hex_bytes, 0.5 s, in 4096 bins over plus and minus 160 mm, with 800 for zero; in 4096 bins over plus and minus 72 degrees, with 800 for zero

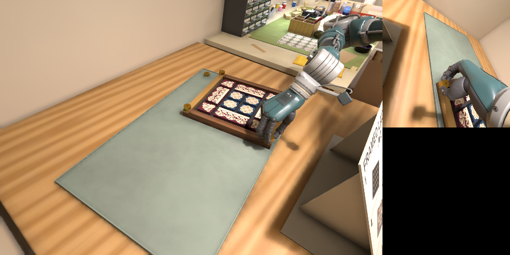R 247 472 504, -4 100 -2, -92 -4 -39, 16, tips 15 32 124, 24 61 125, 6 65 125, -10 43 56, -22 42 51. Base. Camera 522, 2 66 75, 100 -3 0

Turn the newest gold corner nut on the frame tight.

7F37FF7967FF815663CC480476082C81986181D80786681A800800800800800800800800800
